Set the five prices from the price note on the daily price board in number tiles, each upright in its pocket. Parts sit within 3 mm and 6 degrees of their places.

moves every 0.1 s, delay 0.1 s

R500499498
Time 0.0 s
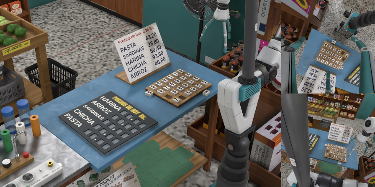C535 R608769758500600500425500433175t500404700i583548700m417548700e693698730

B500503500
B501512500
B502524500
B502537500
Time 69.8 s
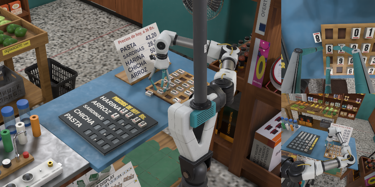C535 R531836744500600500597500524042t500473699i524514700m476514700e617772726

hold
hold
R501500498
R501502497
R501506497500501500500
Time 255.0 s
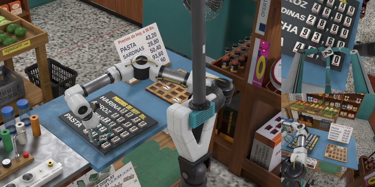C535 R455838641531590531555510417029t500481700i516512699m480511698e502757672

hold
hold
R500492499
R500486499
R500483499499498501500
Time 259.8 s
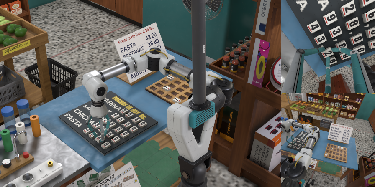C535 R451838641500600500597500477028t500481699i515512699m479511698e519761698

R500505499
R500505499
R500504498
R500503498
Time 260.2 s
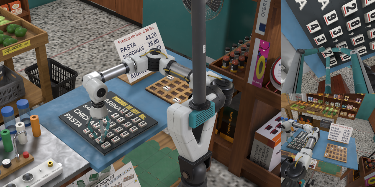C535 R451840641500600500598500478028t500481699i515512699m479511698e519762698

hold
hold
R500498499
R500494499
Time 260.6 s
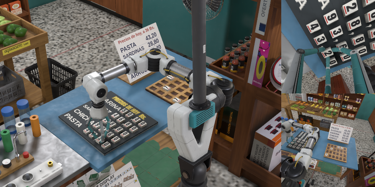C535 R451840641500600500598500478028t500481699i515512699m479511698e519762698

R500492499
R500491498
R500493498
hold
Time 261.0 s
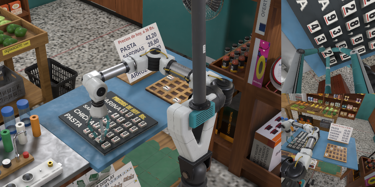C535 R451838641500600500598500478028t500481699i515512699m479511698e519761698

hold
R500498499
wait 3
R500496499
R500492500
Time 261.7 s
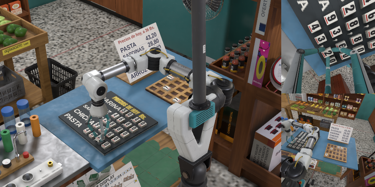C535 R451837641500600500598500478028t500481699i515512699m479511698e519761698

R497489503
R493488508
R486490519
R478493530
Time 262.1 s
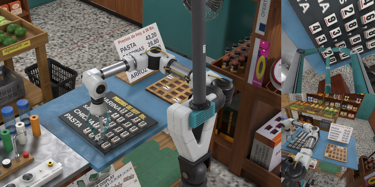C535 R450834642500600500598500478028t500481699i515512699m479511698e519759698

R467496544
R459498554
R456499559
R457499558
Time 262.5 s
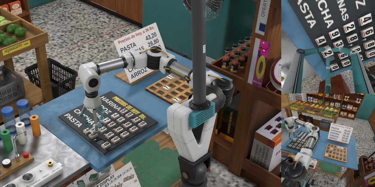C535 R440833656501600499598499478028t500481699i515512699m479511698e518760697

R463502551
R470506542
R478511529
R485513519
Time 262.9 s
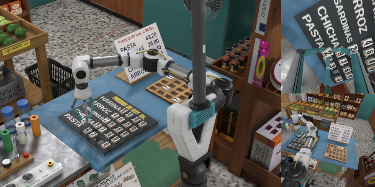C535 R429834671501600499598499478028t500481699i515512699m479511698e515761694

R492510510
hold
R499501501501500501500
hold
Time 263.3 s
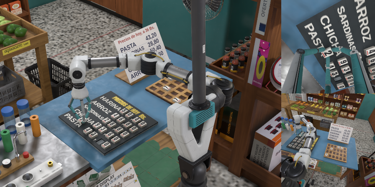C535 R425837677501600500598499478028t500481699i515512699m479511698e513763692

hold
hold
R501501499
R501503499
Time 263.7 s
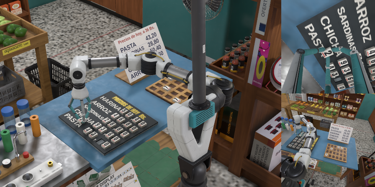C535 R425838677500600500598500478028t500481699i515512699m479511698e514763692

R501505499
R500506498
hold
hold
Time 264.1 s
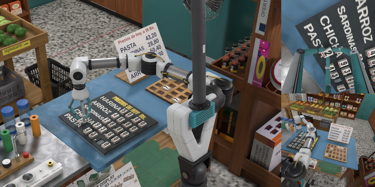C535 R425839677500600500598500478028t500481699i515512699m479511698e514764692

hold
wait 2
Rt500499501i502498501m503499502
Ri501499500m501500500
Rt500500499i500501500m500500499
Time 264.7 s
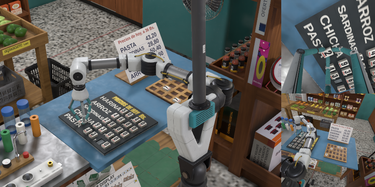C535 R425839677500600500598500478030t500480699i517512699m479512699e514764692

R500499498t500500499i500501500m499500499
R500499497t500499499i501501499m498500499
R500496496t500498500i502501500m498501500
R500491496t500497500i503502500m497501500
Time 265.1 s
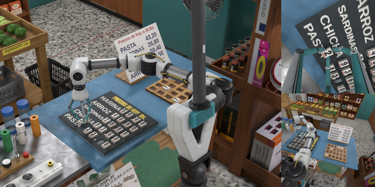C535 R425840676500600500598500478033t500479699i517513699m477512698e513764692

R500486497500501500500t500496500i504502500
R500484498500503500500t500496501i504501500m499501501
R500485498500507500500i503500500m501500501
R500488498500514500500
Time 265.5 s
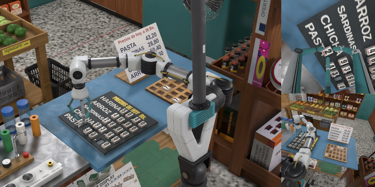C535 R425836676500600500597500476041t500474699i522515699m475514699e513762692

R500492498500522500500
R500495497500532500500
R499497497500540500500i501499501
R499498496500545500500
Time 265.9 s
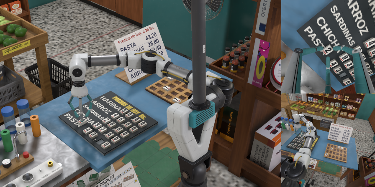C535 R425834675500600500588500453041t500473700i523514699m476513699e513761691

R499499496500547500500
R499499496500546500500t500499500
R499499497500544500500
R499500497500538500500
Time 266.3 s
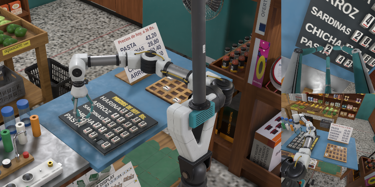C535 R425833675500600500555500416041t500473700i524513700m476513699e513761691

R500501497500531500500
R500501497500522500500
R500502498500515500500
hold
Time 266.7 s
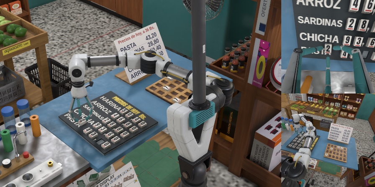C535 R425834674500600500526500404042t500472700i524513700m476513699e513761691

hold
hold
hold
R501505499501498500500
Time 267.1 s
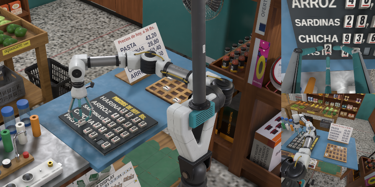C535 R424834674500600500520500402042t500472700i524513700m476513699e513761691

R501510499501497500500
R501513499
R500511499500498500500
R500507499
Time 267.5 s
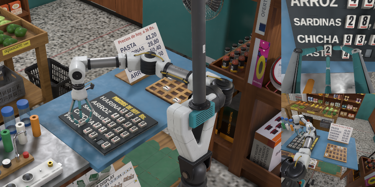C535 R425838674500600500522500402042t500472700i524513700m476513699e513763691

hold
hold
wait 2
Rt500508500i494497500m506497501
hold
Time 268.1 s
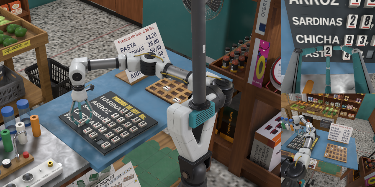C535 R425839675500600500523500403041t500473700i523513700m477513699e513763691

hold
Rt500503500i496497499m503499500
Rt500504499i494496498m505498499
Rt500505499i492494497m507497498
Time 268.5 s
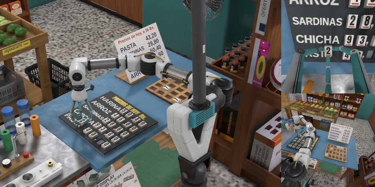C535 R425839675500600500523500403031t500479700i519512700m481511700e513763691

Rt500506498i491493496m508496497
Rt500506498i490492496m509495497
Rt500507498i489492496m509494497
hold
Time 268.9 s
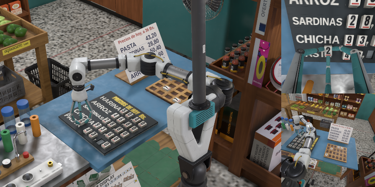C535 R425839675500600500523500403029t500479700i519510699m482510700e513763691

hold
R500492498
R501486498
R503483494
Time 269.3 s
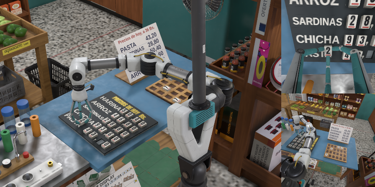C535 R425837674500600500523500403029t500479700i519510699m482510700e513763691

R508485489
R515489479
R523492468500501499500
R533495454
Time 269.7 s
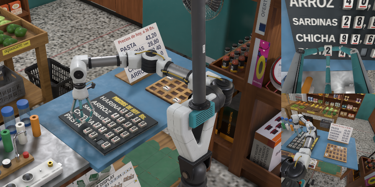C535 R428834670500600500522500403029t500479700i519510699m482510700e515760693

R541496442
R545498437500501500500
R544499438
R538501446
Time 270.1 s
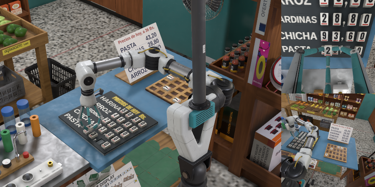C535 R441833651499600501521501402029t500479700i519510699m482510700e518758697

R532503456499501499500
R523506468
R515507479
R508506488
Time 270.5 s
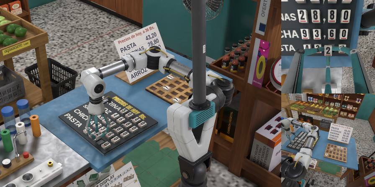C535 R449835640500600500521500402029t500479700i519510699m482510700e518759697

hold
hold
hold
hold
R500503499
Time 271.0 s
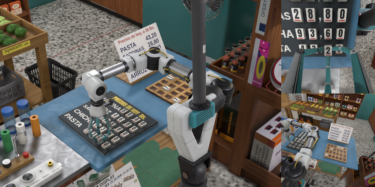C535 R450836638500600500521500402029t500479700i519510699m482510700e518759696

R500507499
R500509499
R500508499
R500507499
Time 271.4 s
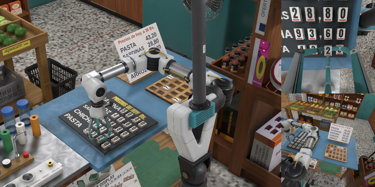C535 R450838638500600500521500402029t500479700i519510699m482510700e517761697

R500506499
R500506499
R500505499
hold
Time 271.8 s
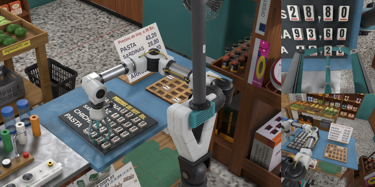C535 R450840638500600500521500402029t500479700i519510699m482510699e517761697

hold
hold
hold
Rt500501500i499500500m501500500
Rt500501500i500500501m500500501
